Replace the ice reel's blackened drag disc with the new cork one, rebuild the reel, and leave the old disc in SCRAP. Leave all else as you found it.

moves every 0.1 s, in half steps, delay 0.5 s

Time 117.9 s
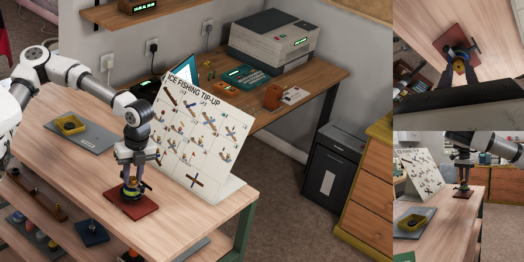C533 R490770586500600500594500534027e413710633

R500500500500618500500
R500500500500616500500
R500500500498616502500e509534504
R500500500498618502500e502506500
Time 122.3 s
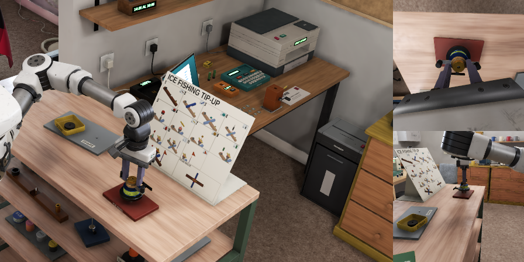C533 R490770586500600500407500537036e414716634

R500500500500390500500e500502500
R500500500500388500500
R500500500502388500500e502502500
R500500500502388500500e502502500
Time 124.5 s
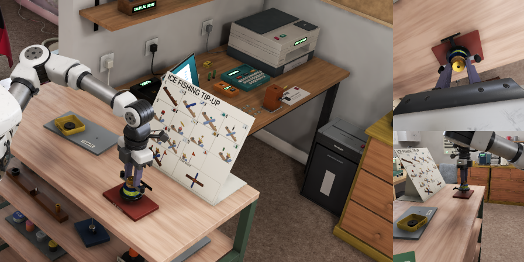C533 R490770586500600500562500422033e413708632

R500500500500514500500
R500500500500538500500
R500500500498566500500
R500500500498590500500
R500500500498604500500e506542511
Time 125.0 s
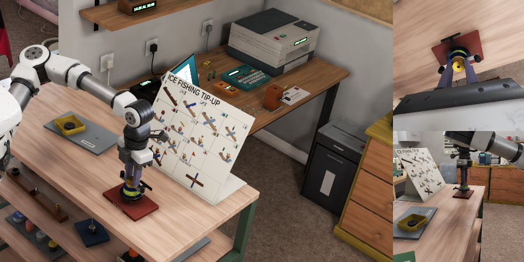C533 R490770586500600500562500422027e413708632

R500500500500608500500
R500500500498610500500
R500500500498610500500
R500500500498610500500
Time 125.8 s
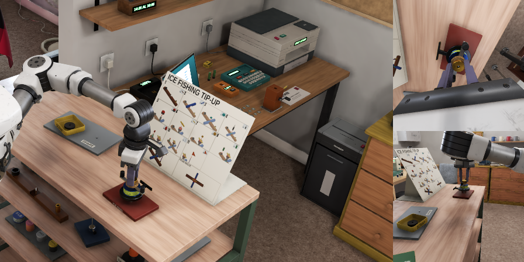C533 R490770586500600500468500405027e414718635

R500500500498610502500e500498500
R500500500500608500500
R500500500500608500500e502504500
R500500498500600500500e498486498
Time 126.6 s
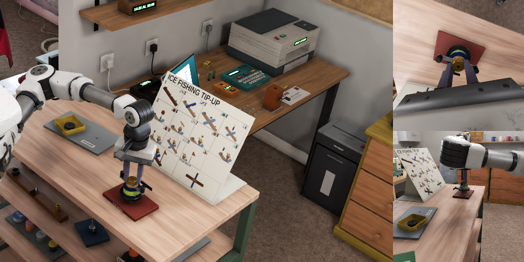C533 R490770586500600500405500530027e416726636

hold
R500500500
hold
hold
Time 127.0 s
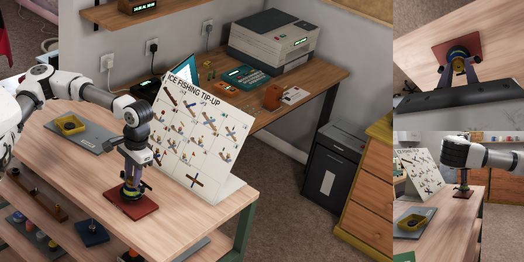C533 R490770586500600500434500576028e416725636

R500500500500500500490
R500500500500502500500
R500500500500516500500
R500500500500532500500
R500500500500540500500
R500500500500538500500
R500500500500526500500
hold
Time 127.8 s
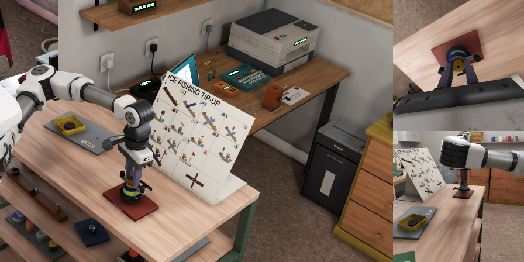C533 R490770586500600500440500580028e416725636

hold
R500498500
R500496500
hold
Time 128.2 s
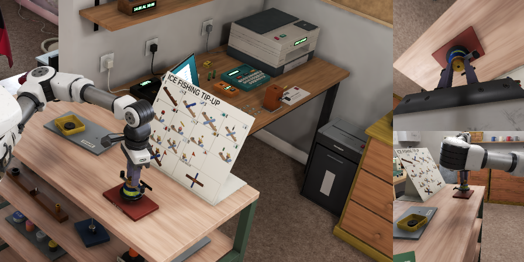C533 R490770586500600500457500590027e417727636

hold
R500496500500504500513
hold
hold
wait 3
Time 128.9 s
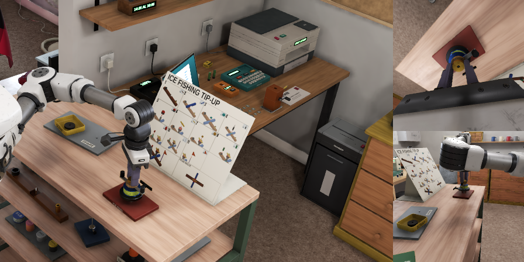C533 R490770586500600500464499593027e417727636

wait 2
R500492500e496486499
R500476500e491454494
R494456497501496496500e481440492
R487438494502490486500
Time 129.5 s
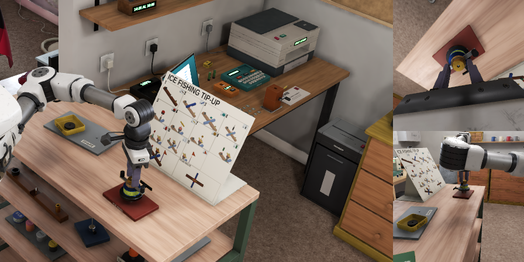C533 R490770586500600501464499593040e417727636

R477438492504486478500
R472450489505482472500
R468462488508480469500
R468464486508478467500
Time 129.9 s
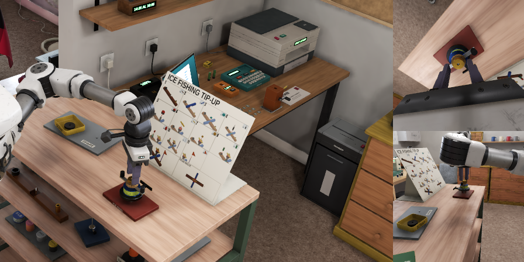C533 R490767586500600501465499594040e416723635

R468466488506478469500
R470470488505480472500e453500504
R475476491504486478500e469510504
R483482493503490484500e481508503
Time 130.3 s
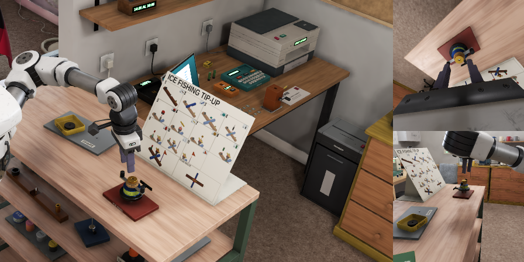C533 R485755584516599505455503589040e407715635

R491490496502494490500
hold
hold
hold
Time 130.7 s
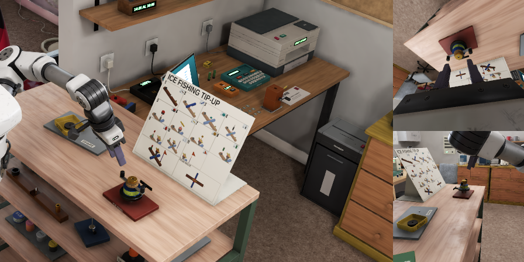C533 R479749582535593513444510582040e395712635

hold
hold
hold
hold
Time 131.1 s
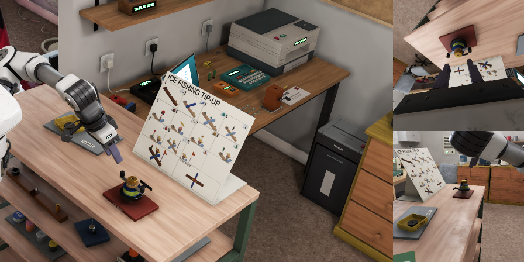C533 R477747581541590516441512580040e392713636

hold
hold
hold
hold
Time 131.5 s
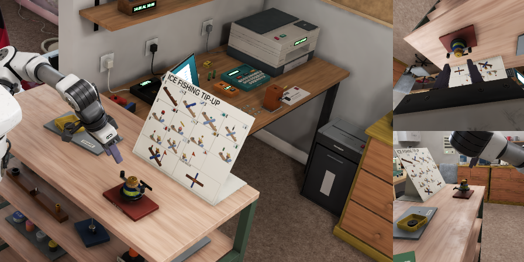C533 R477747581540590516441512580040e393713636

hold
hold
hold
hold
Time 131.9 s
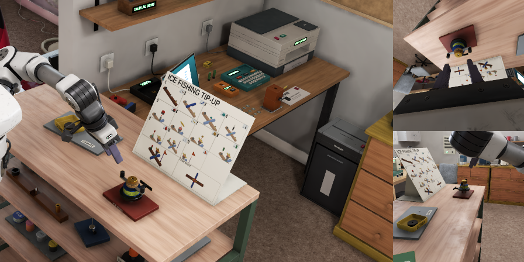C533 R477747581540590516441512580040e393713636

done
